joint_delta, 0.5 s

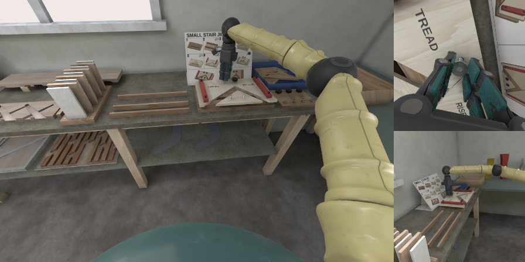R joints 101 25 83 56 99 94 -29, 978 -198 87, 0 -1 -100, 86 -51 0, 23. Torso joints 405. Base. Head -2 45. Camera 132 -3 494, 71 -3 -71, -4 -100 0

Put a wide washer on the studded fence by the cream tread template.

R492493497494497490502496 B500500500
